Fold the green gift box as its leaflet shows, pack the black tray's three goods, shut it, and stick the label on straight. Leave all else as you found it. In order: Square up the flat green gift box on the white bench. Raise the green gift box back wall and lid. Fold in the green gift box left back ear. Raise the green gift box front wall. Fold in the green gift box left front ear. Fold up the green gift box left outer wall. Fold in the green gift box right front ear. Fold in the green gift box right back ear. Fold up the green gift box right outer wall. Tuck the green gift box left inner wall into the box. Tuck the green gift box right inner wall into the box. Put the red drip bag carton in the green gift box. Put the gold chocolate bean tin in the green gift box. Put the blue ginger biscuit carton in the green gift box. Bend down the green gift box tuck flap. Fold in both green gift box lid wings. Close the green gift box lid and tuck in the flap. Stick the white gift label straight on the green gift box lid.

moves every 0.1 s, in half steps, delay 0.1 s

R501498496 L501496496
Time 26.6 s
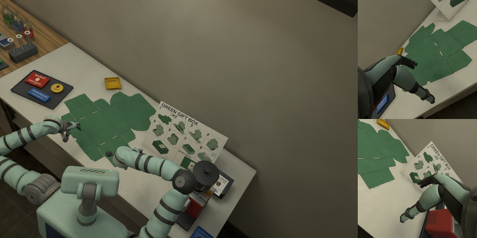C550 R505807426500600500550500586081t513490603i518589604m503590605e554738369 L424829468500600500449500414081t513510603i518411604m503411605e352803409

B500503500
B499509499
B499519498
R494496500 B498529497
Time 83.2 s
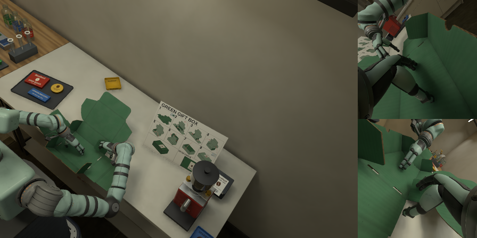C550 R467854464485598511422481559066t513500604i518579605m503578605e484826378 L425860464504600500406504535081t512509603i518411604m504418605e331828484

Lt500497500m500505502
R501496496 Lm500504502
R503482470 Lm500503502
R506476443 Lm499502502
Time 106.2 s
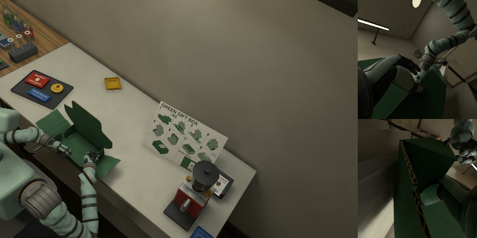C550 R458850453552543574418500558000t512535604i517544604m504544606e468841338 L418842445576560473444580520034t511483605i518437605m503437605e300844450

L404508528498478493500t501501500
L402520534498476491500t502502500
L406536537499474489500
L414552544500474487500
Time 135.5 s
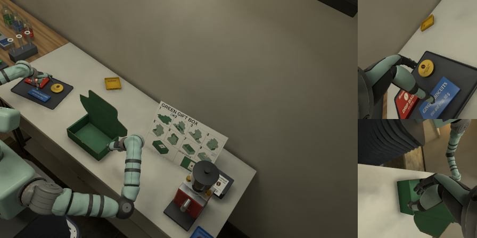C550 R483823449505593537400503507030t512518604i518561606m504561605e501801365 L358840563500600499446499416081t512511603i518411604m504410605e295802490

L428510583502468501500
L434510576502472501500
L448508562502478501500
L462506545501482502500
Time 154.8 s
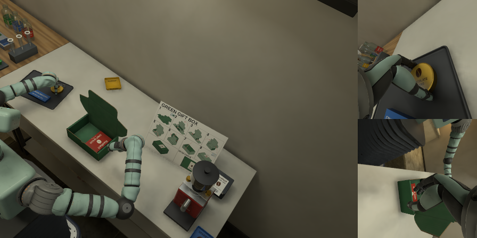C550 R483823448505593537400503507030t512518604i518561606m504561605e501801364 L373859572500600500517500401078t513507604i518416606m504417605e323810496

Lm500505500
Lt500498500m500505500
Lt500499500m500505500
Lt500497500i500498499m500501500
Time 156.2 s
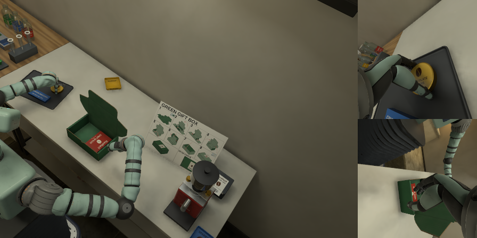C550 R483823448505593537400503507030t512518604i518561606m504561605e501801364 L373857571500600500517500401073t513505605i518417606m503421605e323809496

L507408483500504500500
L519410458500510500500
L533430424500516500500e477488501
L545454403500522500500e478498498
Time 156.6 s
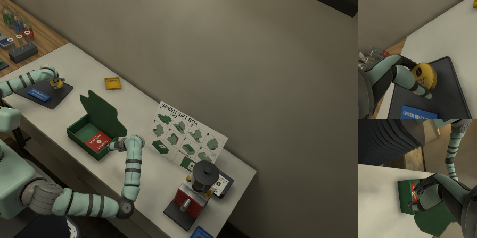C550 R483823448505593537400503507030t512518604i518561606m504561605e501801364 L377840565500600500512500401073t513504605i518417606m503421605e318805497

L550474394498524499500
L553484391498524499500
L553488391498526499500
L554488389498526501500
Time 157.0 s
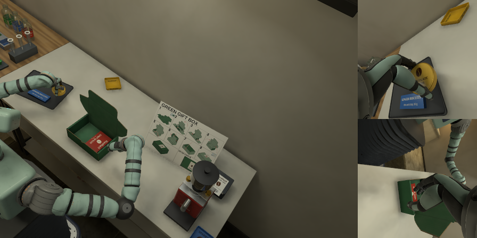C550 R483823448505593537400503507030t512518604i518561606m504561605e501801364 L386835545501600501496501400073t513504605i518417606m503421605e316807496

L554488389498526501500
L558488390498528499500t499491502i499504501m501507500
L563488393498530499500
L571490402498534499500
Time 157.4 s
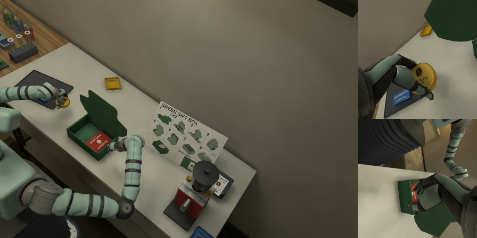C550 R483823448505593537400503507030t512518604i518561606m504561605e501801364 L400833519500600501474501404073t513505605i518417606m503421605e323810496

L582492412498540499500
L593496423498546499500
L602498436498550499500
L599508448500550500500
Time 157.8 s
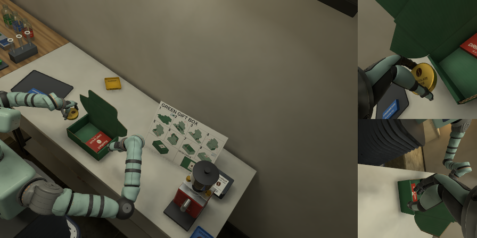C550 R483823448505593537400503507030t512518604i518561606m504561605e501801364 L419832501500600500445500416073t512505605i518417606m503421606e339812495

L588522457501546498500
L563534469499532498500
L530542484499516498500
L508536494
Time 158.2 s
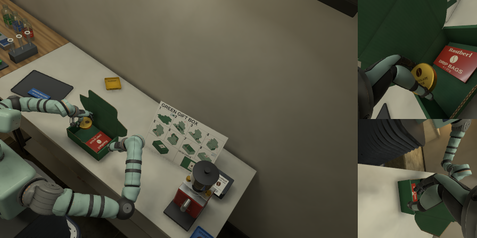C550 R483823448505593537400503507030t512518604i518561606m504561605e501801364 L436838493500600500424500435073t512505605i518417606m503421606e347816492

L498516499
hold
hold
L498498499
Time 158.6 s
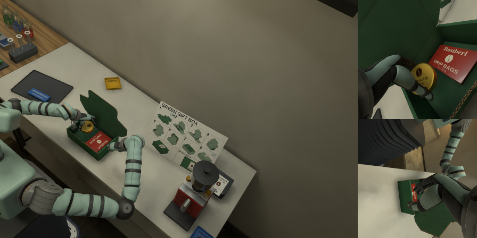C550 R483823448505593537400503507030t512518604i518561606m504561605e501801364 L436842493500600500423500436073t512505605i518417606m503421606e347817491

L498510499
L496530499500502500500
L496544499
L496548501
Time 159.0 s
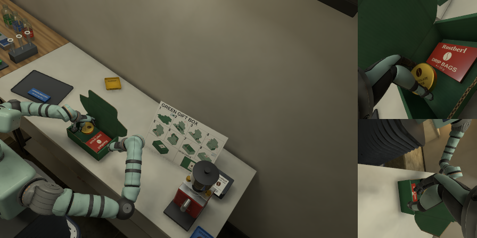C550 R483823448505593537400503507030t512518604i518561606m504561605e501801364 L436847493500600500423500437073t512505605i518417606m503422606e346818490

L496544499
L498540499
L498530499
L496520499
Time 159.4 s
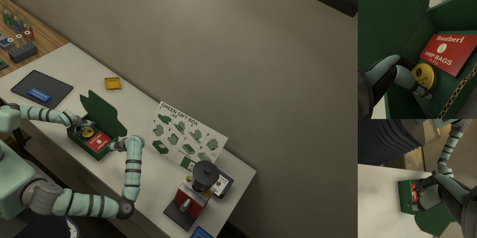C550 R483823448505593537400503507030t512518604i518561606m504561605e501801364 L436858494500600500423500437073t512505605i518417606m503422606e344823487

L496512499
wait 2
Lt500493502i499503501m501505500
Lt500498501i500501500m500502500
Lt500501500i500499500m500499500
Lt500501500m500498500
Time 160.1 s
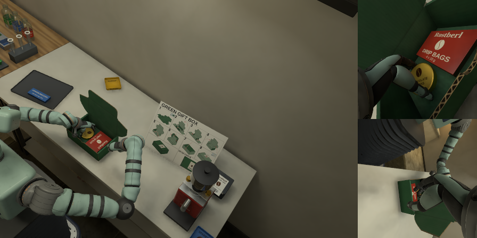C550 R483823448505593537400503507030t512518604i518561606m504561605e501801364 L436859494500600500423500437074t512506604i517417606m504422606e344824487

Lt500501500i500497499m500497500
Lt500501500i500497499m500497500
Lt500505498i500491496m500493500
Lt500506497i500489495m500489499
Lt500504498i500489494
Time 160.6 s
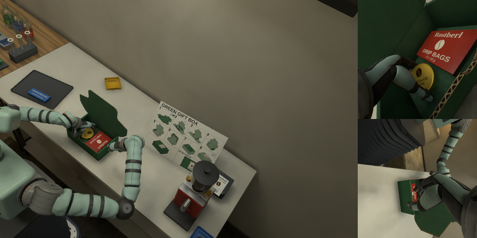C550 R483823448505593537400503507030t512518604i518561606m504561605e501801364 L436859494500600500423500437081t512511603i517412605m503413606e344824487

Li500495497
Li500499499m500498499
Lt501500500
hold
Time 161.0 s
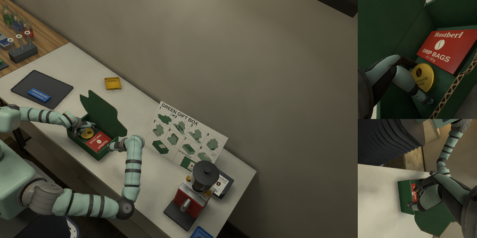C550 R483823448505593537400503507030t512518604i518561606m504561605e501801364 L436859494500600500423500437081t513513602i517411604m503408604e344824487

hold
hold
hold
L498498499
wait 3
L496466499t500496502i500506501m500506501
L496432501t500491503i500506501m500511501
L496406501t500490502i501504500
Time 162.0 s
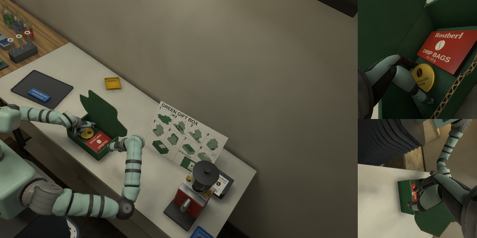C550 R483823448505593537400503507030t512518604i518561606m504561605e501801364 L436855494500600500423500437081t513511603i517416606m503411605e344822488

L489396503500498500500t500493501i501499499m500504500
L458412517500492500500m500502500
L424438532500486500500i500496498
L402464542500482500500t500494501i500496499m500503500
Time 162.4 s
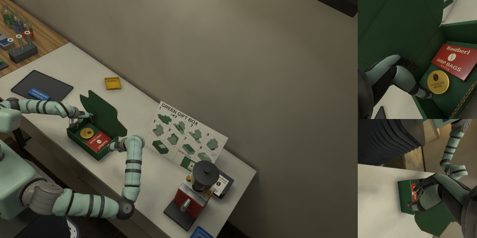C550 R484823448505593537400503507030t512518604i518561606m504561605e501801364 L430836496501600500425500433071t513503604i518421607m503418605e339814494

L394484550499480502500t499500500i500494498m500501500
L392496556499482502500t500501500i500497498
L397502559500482500500m500499500
L402506565500484500500i500499499
